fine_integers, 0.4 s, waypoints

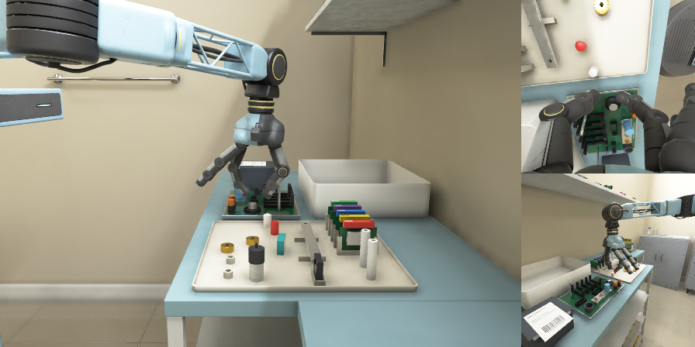R 705 118 86, -6 0 -100, -100 3 6, 27, tips 0 -26 176, 30 124 157, 0 24 178, -30 124 157. Camera 830 -856 321, -12 97 -20, 99 12 0
70515,11775,8643,21611,-22270,-627,2735,0,-2640,17568,3034,12445,15678,0,2425,17811,-3034,12426,15707

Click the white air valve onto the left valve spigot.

73357,8880,6815,23222,-20659,-485,2767,0,-2633,17576,3034,12456,15667,0,2507,17818,-3034,12415,15710
